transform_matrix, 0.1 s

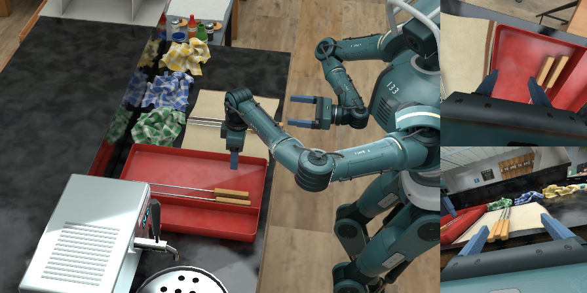R 385 -95 52, 100 1 1, 1 -100 0, 110. L 530 180 78, 1 0 -100, 0 100 0, 63. Base. Camera 372 1545 1359, 11 -73 -67, -99 -16 1
right matrix: -0.006 0.009 1.000 0.385 0.000 -1.000 0.009 -0.095 1.000 0.000 0.006 0.052; gripper: 0.110
left matrix: -1.000 0.000 0.013 0.530 0.000 1.000 0.000 0.180 -0.013 0.000 -1.000 0.078; gripper: 0.063
base: 0.000 0.000 0.000

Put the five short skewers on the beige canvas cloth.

right matrix: -0.007 0.009 1.000 0.386 0.000 -1.000 0.009 -0.095 1.000 0.000 0.007 0.052
left matrix: -1.000 -0.001 0.012 0.540 -0.001 1.000 0.003 0.221 -0.012 0.003 -1.000 0.078
